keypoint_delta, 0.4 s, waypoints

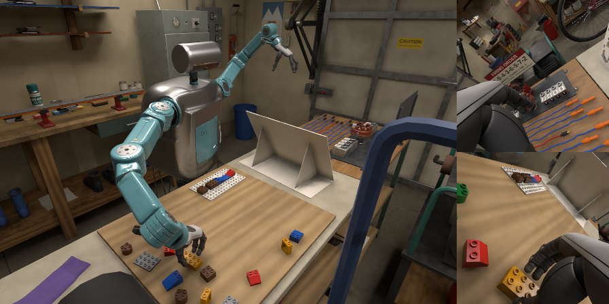R -106 618 552, 0 100 0, 55 0 83, 37, tips 15 21 124, 24 73 125, 6 73 125. L 307 250 1507, 0 100 0, -89 0 46, 96, tips 15 12 123, 21 -106 124, 4 -106 125. Base. Camera 657, 0 45 89, 100 -1 0

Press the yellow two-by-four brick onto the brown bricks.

R500505500507501510493501489t500507500i500495500m500493500 L500500500500501500500500500 B500500500
